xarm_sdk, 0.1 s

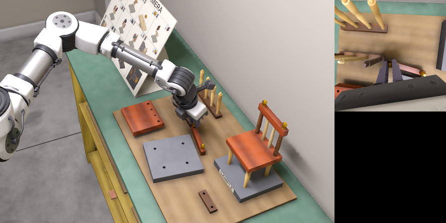R 820 40 62, 32 9 -94, 28 -96 0, 12. Base. Camera 323 -761 1020, 32 64 -70, 90 -43 2
arm.set_servo_cartesian([820.0, 40.4, 61.7, 179.7, -19.5, 16.6])
arm.set_gripper_position(90)
base.move(0.0, 0.0, 0.0)

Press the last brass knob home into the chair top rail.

arm.set_servo_cartesian([820.0, 40.4, 56.7, 179.7, -19.5, 16.5])
arm.set_gripper_position(0)
base.move(-0.1, -0.2, 0.0)
